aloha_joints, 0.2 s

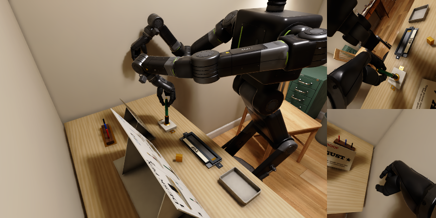R joints 39 33 -5 107 34 -103 14, 507 -326 268, 0 0 -100, 100 0 0, 12, tips 15 28 125, 15 65 125, 6 44 75, -10 40 66, -21 39 59. L joints 80 -12 -94 40 107 -111 -142, 422 -48 145, -1 0 -100, 95 -31 -1, 9, tips 15 -32 124, 24 -56 126, 7 -56 126, -10 -40 66, -21 -39 59. Torso joints 367. Base. Camera 595 684 633, -17 -80 -57, -97 23 -3
[1.395, -0.213, -1.649, 0.699, 1.873, -1.941, -2.486, 0.09, 0.015, -0.032, 0.124, 0.024, -0.056, 0.126, 0.007, -0.056, 0.126, -0.010, -0.040, 0.066, -0.021, -0.039, 0.059, 0.683, 0.574, -0.091, 1.868, 0.592, -1.804, 0.241, 0.12, 0.015, 0.028, 0.125, 0.015, 0.065, 0.125, 0.006, 0.044, 0.075, -0.010, 0.040, 0.066, -0.021, 0.039, 0.059, 0.367, 0.000, 0.000, 0.000]

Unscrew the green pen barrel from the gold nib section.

[1.396, -0.164, -1.639, 0.745, 1.928, -1.877, -2.338, 0.00, 0.016, -0.049, 0.119, 0.022, -0.048, 0.123, 0.006, -0.050, 0.122, -0.010, -0.040, 0.063, -0.021, -0.039, 0.057, 0.684, 0.574, -0.092, 1.867, 0.592, -1.804, 0.240, 0.12, 0.014, 0.028, 0.124, 0.015, 0.066, 0.125, 0.006, 0.044, 0.075, -0.010, 0.040, 0.066, -0.021, 0.039, 0.059, 0.367, 0.000, 0.000, 0.000]
